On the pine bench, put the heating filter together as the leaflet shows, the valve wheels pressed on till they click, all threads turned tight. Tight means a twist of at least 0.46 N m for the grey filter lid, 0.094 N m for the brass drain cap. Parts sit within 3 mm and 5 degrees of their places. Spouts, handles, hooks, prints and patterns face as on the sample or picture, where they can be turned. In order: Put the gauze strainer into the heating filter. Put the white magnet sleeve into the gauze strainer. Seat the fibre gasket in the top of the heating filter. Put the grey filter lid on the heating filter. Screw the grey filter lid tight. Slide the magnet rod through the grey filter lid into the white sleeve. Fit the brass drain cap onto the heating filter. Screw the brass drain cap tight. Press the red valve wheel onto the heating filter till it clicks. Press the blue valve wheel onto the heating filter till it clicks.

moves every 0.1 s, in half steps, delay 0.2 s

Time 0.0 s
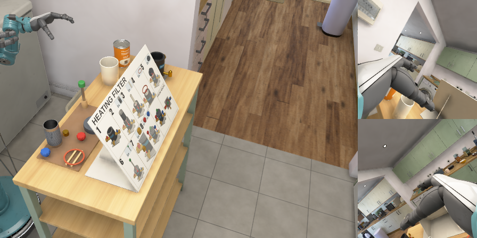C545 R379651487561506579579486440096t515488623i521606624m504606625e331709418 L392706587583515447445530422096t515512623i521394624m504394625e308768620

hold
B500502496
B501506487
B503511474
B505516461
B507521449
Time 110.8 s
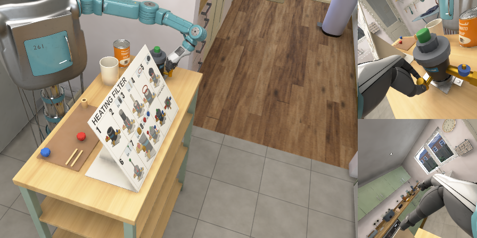C545 R333651486599506489489486402096t515488623i521606624m504606625e260719526 L512762602484597516572501569010t515472624i515439625m507457568e481714646

Lt501483495i502515495m500500498
L500498500t501492498i501507498m500500499
L500496500t501500500i500499500m500500501
L501498502500472500500t500501500
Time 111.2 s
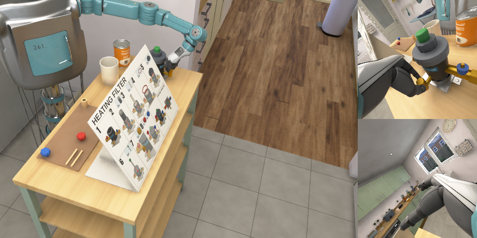C545 R333650486599506489489486402096t515488623i521606624m504606625e260719526 L512762602484597516572500569011t515473624i515438625m507457566e481714646

L503498503500426498500t500502500i500499500
L503498505500396498500t500502500i500498500e487492651
L502498507498386500500t501503500i500497500
L502500507498390501500t501502500i500497500
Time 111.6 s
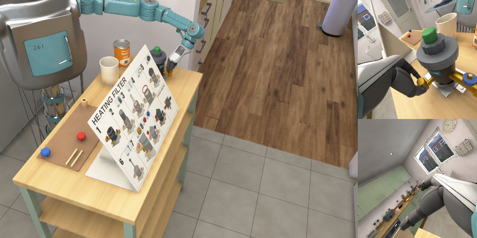C545 R333650486599506489490486402096t515488623i521606624m504606625e260719526 L512762602480597509535498594014t515475625i515436625m507457568e481714665

L501500504498398500500t500501500
L500500502498414500500t500494500i500503501m499500507
L500500502496452499500t500493500i500504500
L500502500498484501500i500505500
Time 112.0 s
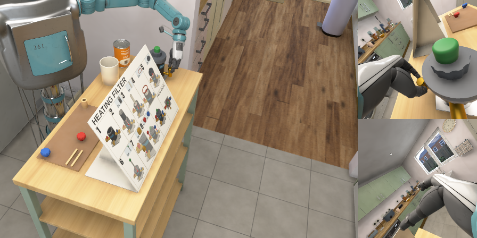C545 R333651486599506489490486402096t515488623i521606624m504606625e260719526 L512762602479598493464499593016t515476625i515433625m507457569e474709686

Lt500499500i500504500
L500502498500512500500t500494498i500507498m500500499
L500502498500546500500t501487496i502512496m500500497
L501502496500578500500t501480494i503517494
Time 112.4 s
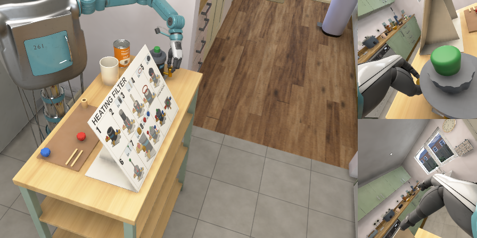C545 R333651486599506489489486402096t515488623i521606624m504606625e260719526 L512762602479597492464500593011t515473625i515437626m506457574e473709687

L499502494500598500500t501482495m500500497
L499500494500608500500m500500497e535518379
L498500493500614500500m500500497
L497500495500612500500t501485496i502514495
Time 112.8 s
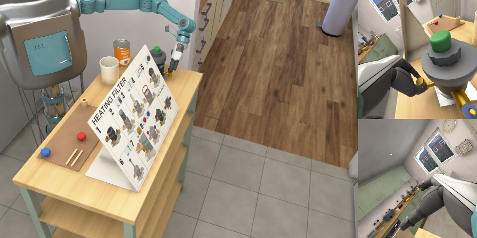C545 R333651486599506489489486402096t515488623i521606624m504606625e260719526 L512762602479597508535500594010t516472624i516437625m506456570e480714669

L497500497500576500500t500494498i500506498m500500501
L497498497t499500500i500499500
L502498500502470499500t499500500
L503498503502418499500t499501500i500498500
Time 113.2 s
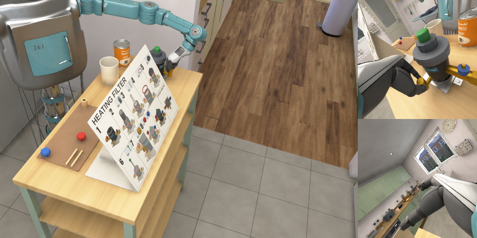C545 R333651486599506489489486402096t515488623i521606624m504606625e260719526 L512762601484597515570500572012t516474625i516437625m506456570e481714647

L505500505500392500500t500501500i500497500e485492649
L502498507500388500500t501503500i500496500
L501498506500392500500
L499500504498398500500t500501500i500497500m500500502
